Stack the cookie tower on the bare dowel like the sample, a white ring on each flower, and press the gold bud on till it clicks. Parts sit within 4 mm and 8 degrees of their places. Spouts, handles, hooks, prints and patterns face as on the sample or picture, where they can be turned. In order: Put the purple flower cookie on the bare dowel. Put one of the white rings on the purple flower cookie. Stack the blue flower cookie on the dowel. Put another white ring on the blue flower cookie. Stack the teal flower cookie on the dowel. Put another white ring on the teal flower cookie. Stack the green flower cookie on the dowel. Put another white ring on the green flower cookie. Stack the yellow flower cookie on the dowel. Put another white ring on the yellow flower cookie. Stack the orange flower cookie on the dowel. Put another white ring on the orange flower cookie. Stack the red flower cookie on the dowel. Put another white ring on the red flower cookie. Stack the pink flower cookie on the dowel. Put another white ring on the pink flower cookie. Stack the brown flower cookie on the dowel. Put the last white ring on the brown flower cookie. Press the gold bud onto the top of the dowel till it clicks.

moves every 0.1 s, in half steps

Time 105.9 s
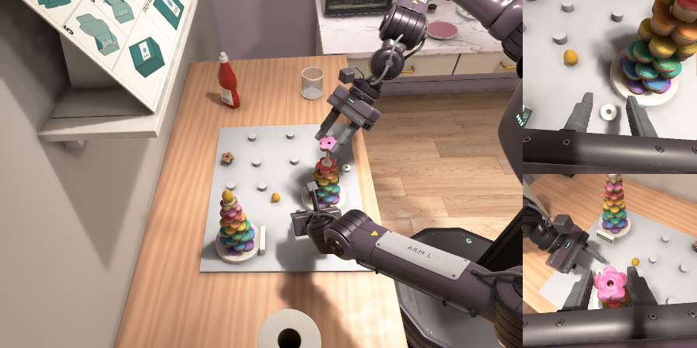C551 R523657397441571461444499583044e596597492 L514701381491571570599500514043e575619287

R503532501 L504534499
R503542501 L502532499499500503500
R502546499 L503528501
R504544499 L503520501
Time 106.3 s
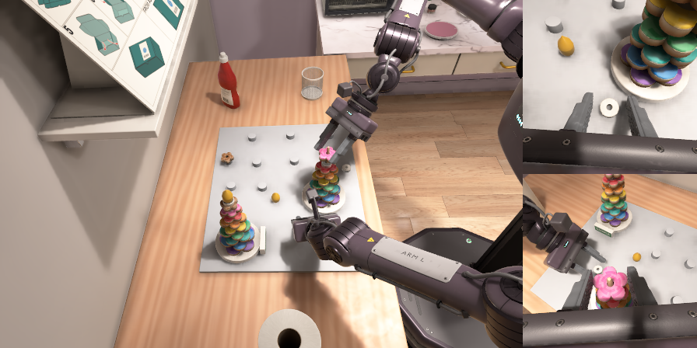C551 R523666398441571461444499583044e595601492 L514708381490571570599501513043e574622289

R504534499 L502510499
R503522501 L502502499
R503510501
hold
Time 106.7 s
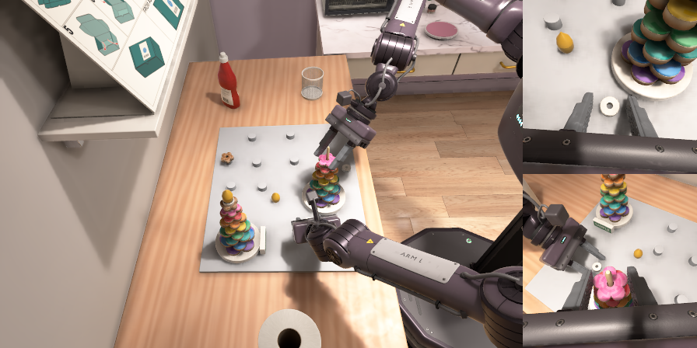C551 R523671398441571461444499583044e594603492 L514709381490571570599501514043e574623289

hold
hold
R502498499500502500517 L502498499500500500477
hold
R502498499500500500500
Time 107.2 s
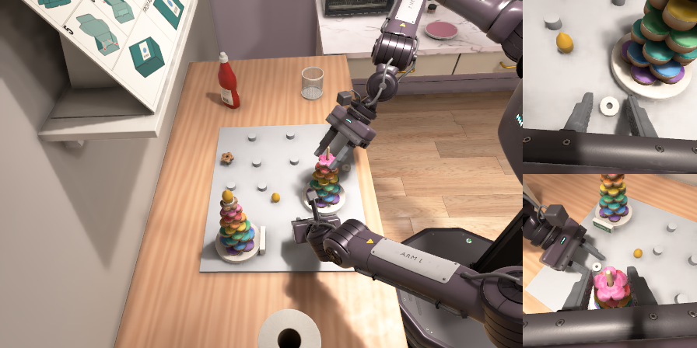C551 R523671398441571462445500584044e594603492 L514709381490571570599500514043e574623289

hold
hold
hold
hold
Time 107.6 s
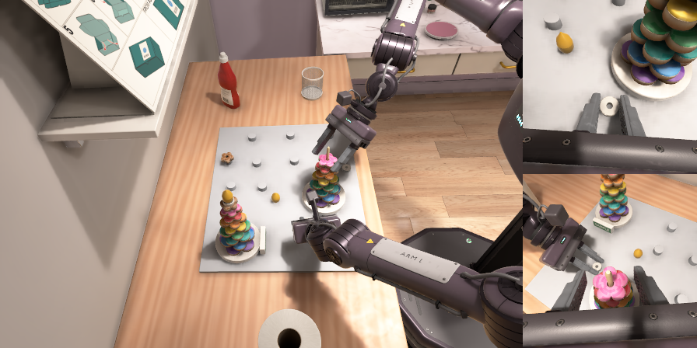C551 R523671398441571461445500583061e594603492 L514709381490571570599500514024e574623289

hold
hold
hold
R509492505 L502498499500500500496
R520480512
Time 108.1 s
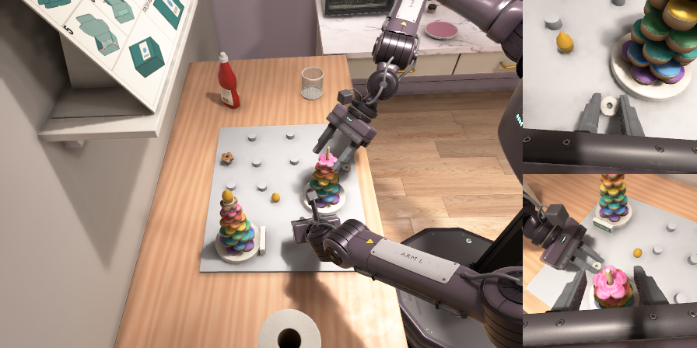C551 R524670398441571461445500583061e594603492 L514709381490571570599500513023e574623289

R507468512500504500500 L502490499
R472458507500512500500e492472484 L503472501
R437462503500520500500 L503448503500498500500
R409476504500528500500 L504424505500494500500
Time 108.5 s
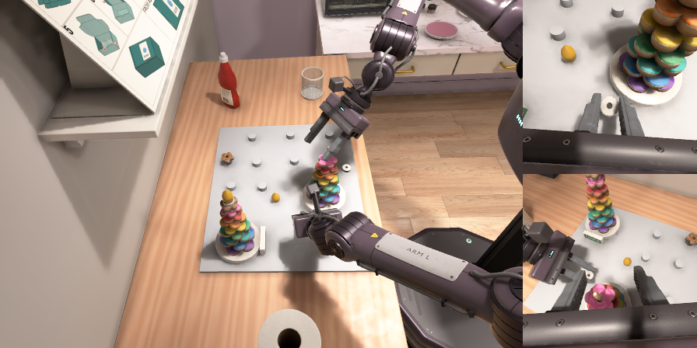C551 R515662400437571468455500589061e593599490 L514701382489571570599501515023e575620287

R399498512500530500500 L506406510500488500500
R402518530500528500500 L511400517500482500500
R411532546500526500500 L515400522500482500500e512456487
R417542556501522502500 L516400524500484500500
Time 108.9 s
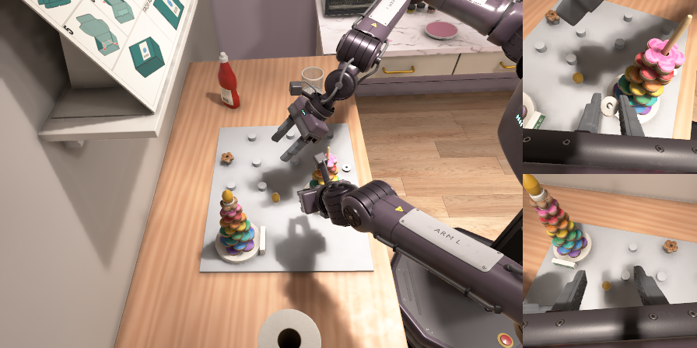C551 R494667407432571482474500597061e584600480 L516679385480571568596501527023e578611283

R423550560501520502500 L514400525500484500500
R426556563500520500500e477528475 L514402525500484500500
R428556563499520503500 L517410526500480500500
R428556563501522502500 L521424531500474500500
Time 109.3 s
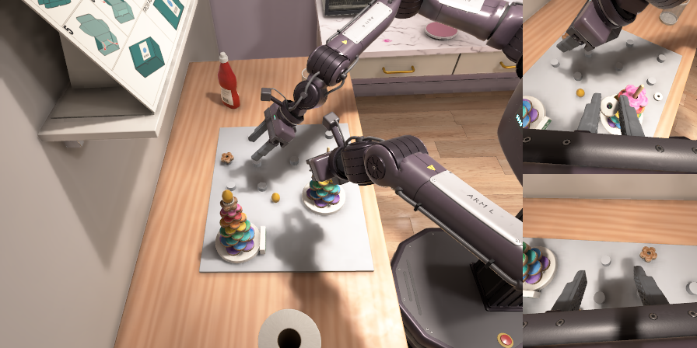C551 R476679420430571492489500599061e580606475 L519659391470571564591501542023e580602282

R431556566500522500500 L526450539500476500500
R431556564501522502500 L528480545500482500500
R435554560501520502500 L527498541500490500500e485488532
R445546552501518502500 L519504527500494500500
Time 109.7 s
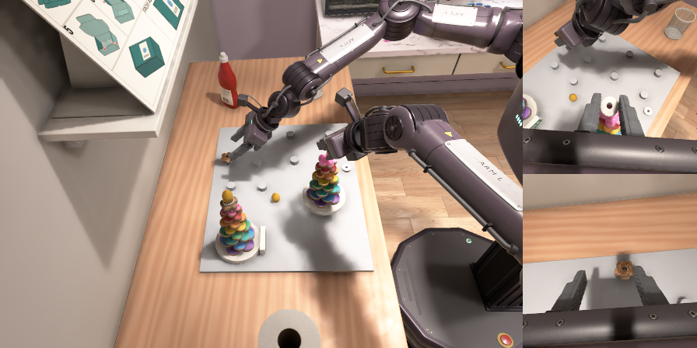C551 R461691433430571504505500600061e574615466 L524655400463571560585501552023e578598288

R460534540501514502500 L512502515
R475522525500510500500
R489512515
hold
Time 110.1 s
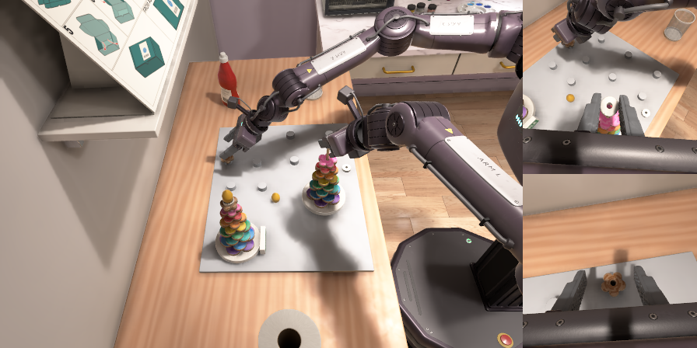C551 R455695438430571508512500599061e571621458 L525655401462571560585500553023e577598289

hold
R503498501
hold
hold
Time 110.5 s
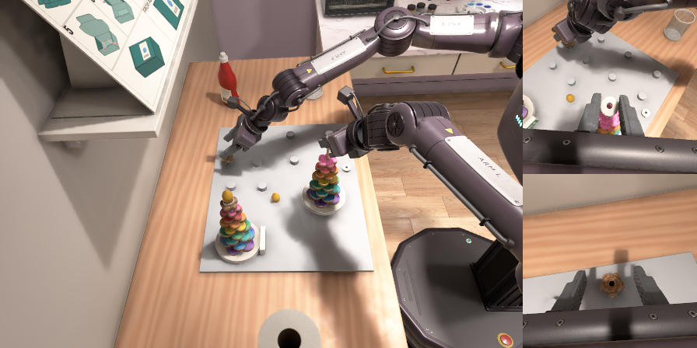C551 R455695438430571508511500599061e571622458 L525655401462571560585500553023e577598289

R504512499501500502496 L502508499
R504526500501498502500 L502518499
R503532501 L502528499
R503532501500498500500 L502534499
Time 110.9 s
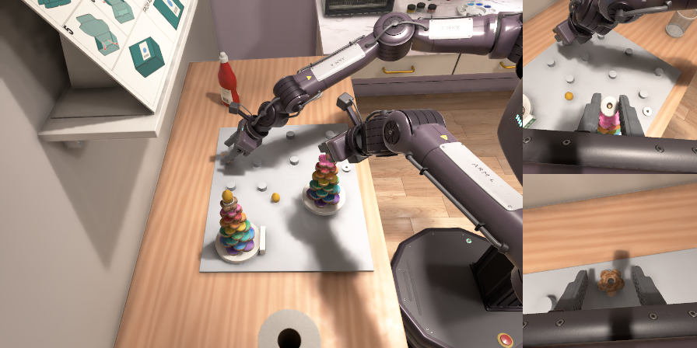C551 R455701438430571507510500599057e571624457 L525660401463571560585500553023e576599289

R504528499 L502536499
R504520499 L502536499
R503510501 L502528499
L502518499
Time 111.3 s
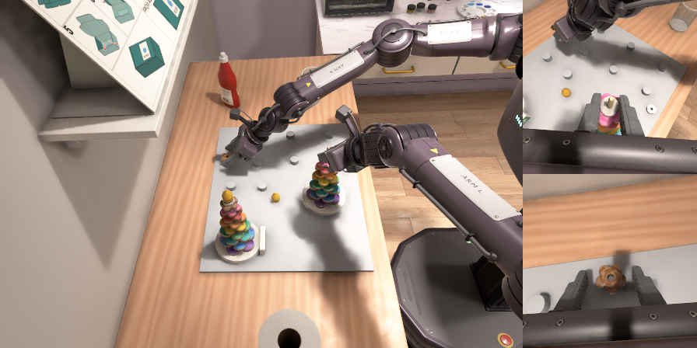C551 R455706438430571507510500600057e571628456 L525667401462571560585500553023e575603289

R504496500 L502508499
hold
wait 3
R504498500500500500476 L503500501500500500520
hold
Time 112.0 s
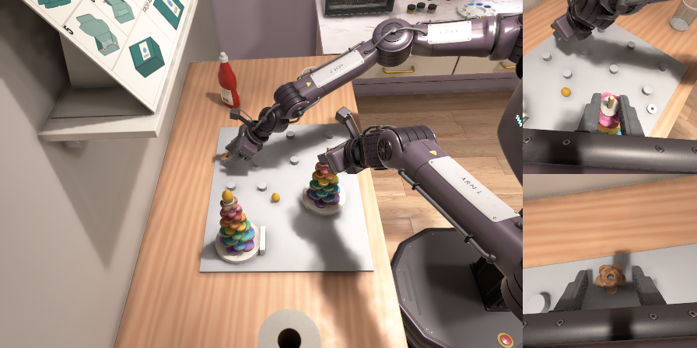C551 R455705438430571507510500600057e571628456 L525668401462571560585500553023e575604289

hold
hold
hold
hold
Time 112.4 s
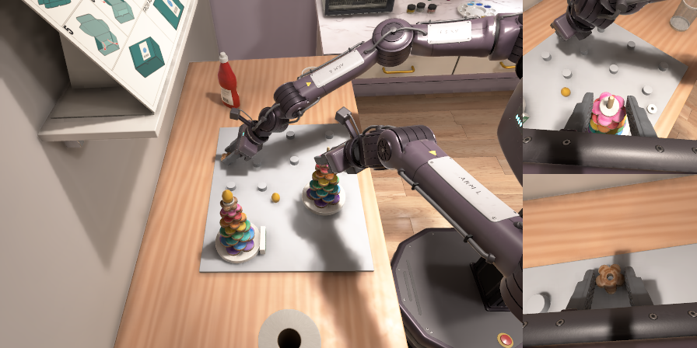C551 R455705438430571507510500599038e571628456 L525668401462571560585500553043e575604289

R504494499 L503498497
R504478499 L508490488
R507456497500500500494 L511480474
R525432488500494500500 L504474455
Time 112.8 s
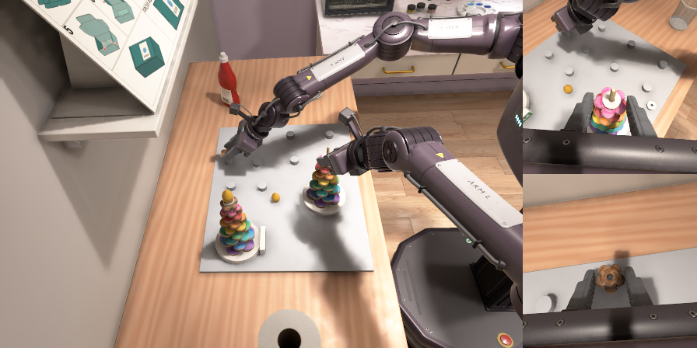C551 R456699437430571507509500600037e571625458 L526666397462571560585500553043e577603287

R545418474500486500500 L491476443500502500500e528492461
R563418464500482500500 L465494445500504500500
R574428458500478500500e531442557 L440518457500504500500
R577434455499476498500 L430544485500504500500
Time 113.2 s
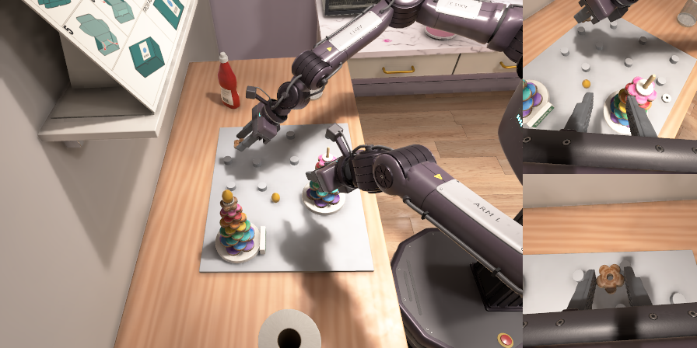C551 R470682430429570496495500600036e577611473 L516667386464571561586500551043e581604280

R577434455499476498500 L432560514500504500500
R578434457500478500500 L436566529
R579434456500482500500 L442566538500502500500
R582434453499482498500 L447566540500502500500
